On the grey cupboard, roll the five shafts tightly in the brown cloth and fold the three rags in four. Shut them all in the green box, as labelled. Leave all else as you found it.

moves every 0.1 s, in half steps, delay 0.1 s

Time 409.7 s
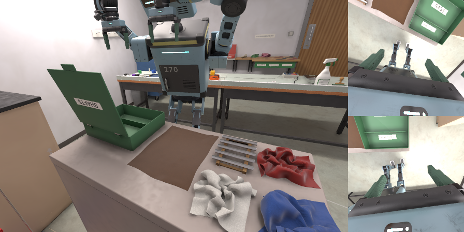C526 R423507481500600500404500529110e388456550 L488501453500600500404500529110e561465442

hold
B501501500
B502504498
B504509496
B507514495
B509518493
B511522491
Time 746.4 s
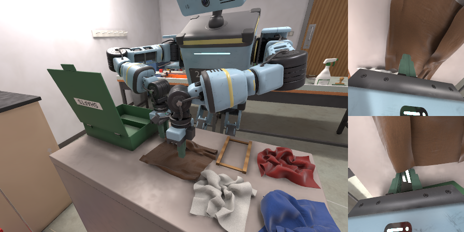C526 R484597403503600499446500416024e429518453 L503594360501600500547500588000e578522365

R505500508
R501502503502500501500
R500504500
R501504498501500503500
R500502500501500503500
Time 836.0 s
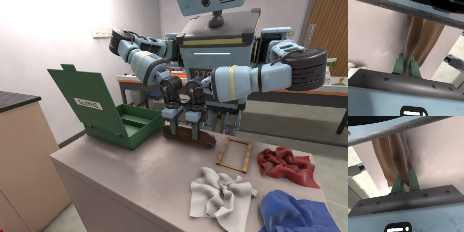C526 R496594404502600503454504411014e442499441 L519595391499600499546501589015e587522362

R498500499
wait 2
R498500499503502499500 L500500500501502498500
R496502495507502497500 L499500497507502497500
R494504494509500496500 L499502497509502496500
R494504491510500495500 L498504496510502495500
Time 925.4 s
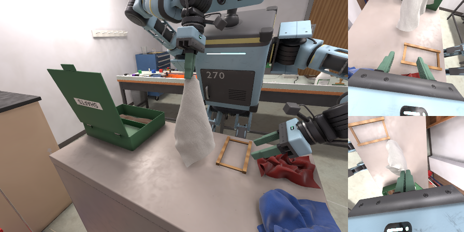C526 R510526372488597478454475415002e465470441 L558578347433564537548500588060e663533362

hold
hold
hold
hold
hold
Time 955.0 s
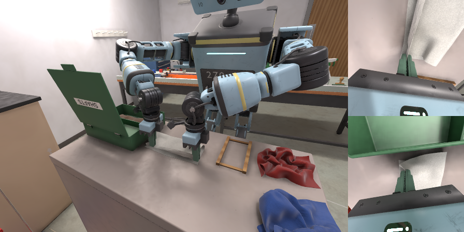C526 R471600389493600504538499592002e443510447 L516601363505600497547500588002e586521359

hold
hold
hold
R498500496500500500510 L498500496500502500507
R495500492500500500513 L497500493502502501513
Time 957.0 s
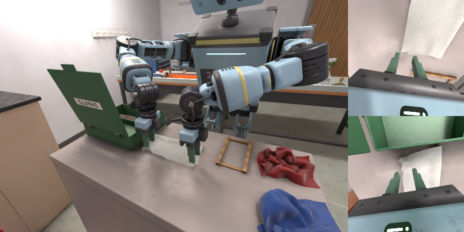C526 R471592383492600504539500592038e445506445 L514593358504600498548500588038e586517359

R520470498 L510470504
R517470499 L510470504
R517472499e509478494 L508472503
R511482498 L503484502
R503496499500500500503 L502494501500500500503
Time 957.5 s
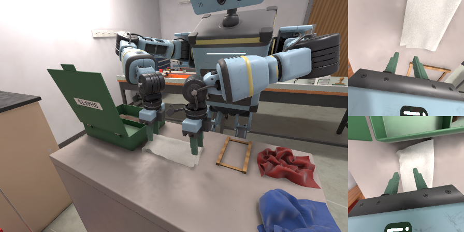C526 R475584383492600503538500592038e446501444 L516585359504600498548500588038e589513358

hold
hold
hold
hold
R503496492499488497505 L512492496499500502500
R504494486500474496511 L525482490501500503500
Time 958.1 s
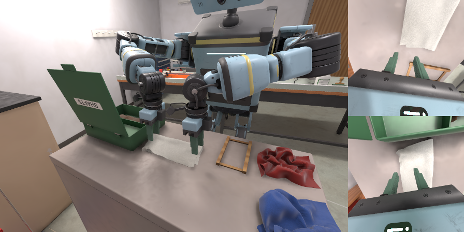C526 R475585383492600504537500593045e446502444 L517585359504600498548500588041e590512357

R507494485500468496500 L531476489e539476487
R509496486500468496506 L532478490502500501500
R506496487499470494500 L531478491501500503500
R504494486498470496506 L530478490
R505494484498470496500 L531476489502500501500
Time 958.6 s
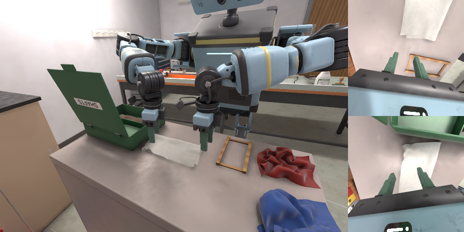C526 R477583379496600501509499600063e446503443 L525579356502600498548501588041e600507354

R507494485500468496506 L531478489502500501500
R504494486500468496500 L531478489501498503500
R505496484499468494508e505502492 L532478490501500503503
R507504485499468497500 L543480484502500501500
R508508484500466500507 L555482480503500499505e555484495
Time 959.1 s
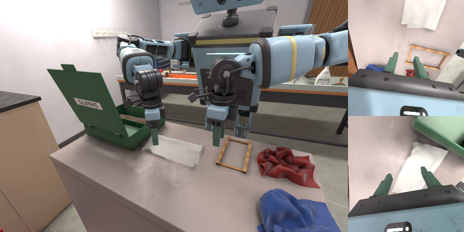C526 R478582375500600500478500598078e448505441 L534573353500600499548501588044e612505351

R508510484500464500500 L559480478500500500500
R508512484500464500508 L560482476500500500504
R508512484500464500500 L560484476
R508510484500464500507 L559482478500500500504
R508510484500464500500 L559482478
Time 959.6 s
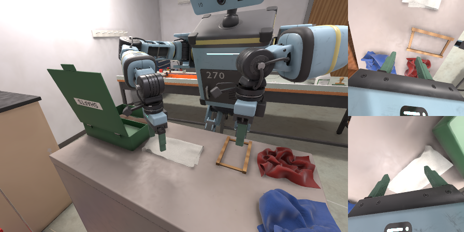C526 R481585370500600500447500585099e451508437 L551568347499600500548500588056e629502351

R508512484500464500508 L562482477500500500504e557492507
R508512484500464500500e514506485 L561482479501500498500e555490511
R508512484500466500500 L556484479501500498503e550494510
R505510489498474499500 L548488480
R502514497500482500500 L541496483500500500503
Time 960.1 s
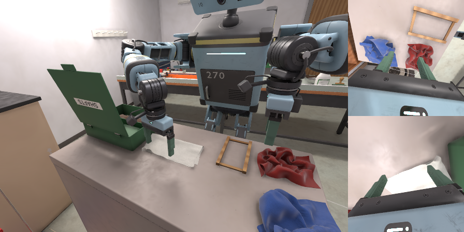C526 R482587366500600501423500564108e454510434 L565563342499600500548500588064e641501353

R498510499499486502500 L536494485
R498512499500484500500 L535496486498500499504
R498510499500484500500 L533496485
R498510499500486500500 L530496486
L520498491
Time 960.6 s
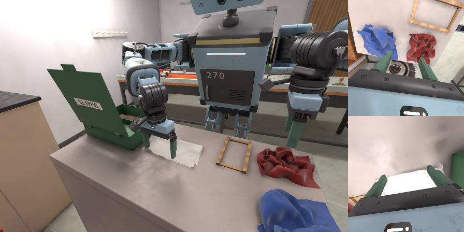C526 R482591365500600500413500550108e454513433 L577562337500600499548501588071e652502356

R500502500 L507500497
hold
hold
R503516502
R505534503
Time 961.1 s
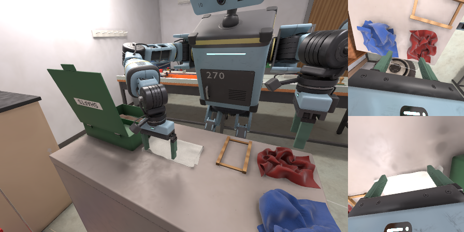C526 R483593365500600500412500548108e454514433 L578562336500600499548501588071e652502356

R504540505
R502534504e504512498
R503522502500498500500
hold
hold
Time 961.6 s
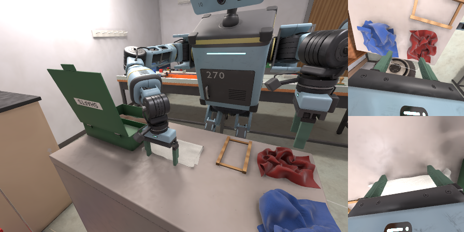C526 R483600366500600500412500547108e455517432 L578562336500600499548501588071e652502356

hold
R499500502
R499504502
R500506500
R500508500
R502508501
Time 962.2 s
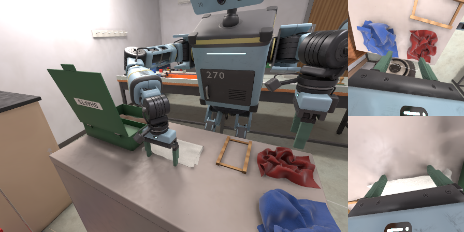C526 R483601366500600500412500547108e455518432 L578562336500600499548501588071e652502356

R501508503499502502500
R502508501
R500504500
R500500500
hold
hold
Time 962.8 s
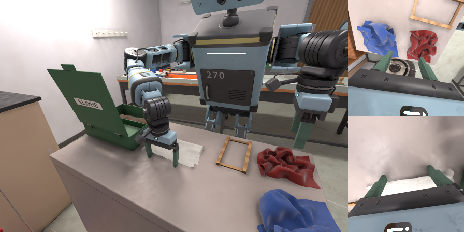C526 R484602367499600500412500548108e455519432 L578562336500600499548501588071e652502356

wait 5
R498502499499498497500
R501502503
R501502506
R503504507
R505502508
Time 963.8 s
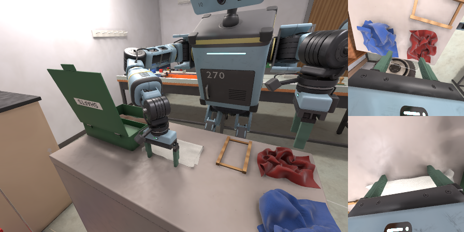C526 R484602367500600499412501547108e455519433 L578562336500600499548501588071e652502356

R505502510
R505502510
R504502509
R504502509
R506502509
